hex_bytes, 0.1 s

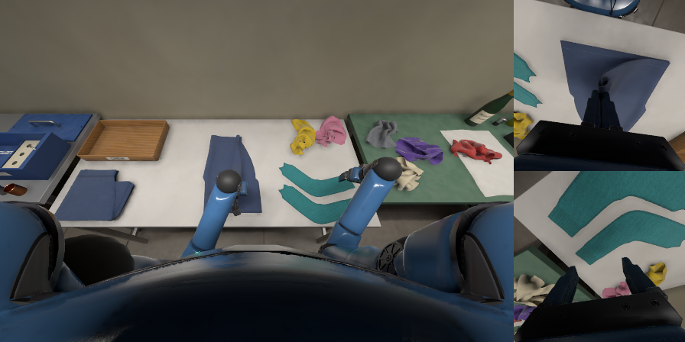R 408 659 331, 8 95 30, -97 -1 26, 80. L -85 688 289, 0 97 25, -100 0 0, 7. Base. Head 0 60. Camera 821, 0 87 50, 100 0 0

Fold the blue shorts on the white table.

80080080080080080026E8227AE8487FD832801EB0800800800800800
